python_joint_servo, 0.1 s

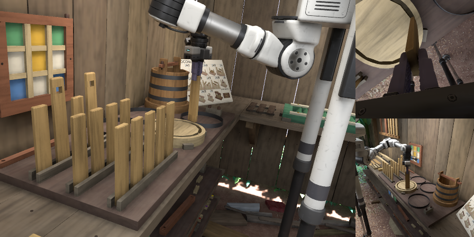R joints -28 106 83 123 72 85 -66, 558 -237 261, -2 -4 -100, -49 -87 4, 12. Torso joints 687. Base. Camera 277 889 430, 28 -92 -29, -94 -32 10
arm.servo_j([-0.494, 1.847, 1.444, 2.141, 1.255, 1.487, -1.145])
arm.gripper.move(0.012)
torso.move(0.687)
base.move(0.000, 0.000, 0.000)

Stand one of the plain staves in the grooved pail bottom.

arm.servo_j([-0.496, 1.843, 1.454, 2.150, 1.264, 1.478, -1.158])
arm.gripper.move(0.000)
